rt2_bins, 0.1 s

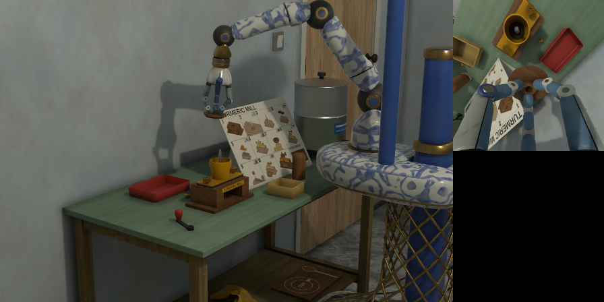R 501 306 297, 11 5 -99, 99 12 11, 19, tips 0 -18 145, 15 9 146, -15 8 146. Base. Camera -855 2074 750, 57 -78 -26, -80 -60 0

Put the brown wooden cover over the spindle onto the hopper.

0 118 136 115 126 132 128 248 128 128 128 128 128 128 128 128 128 128 128 128
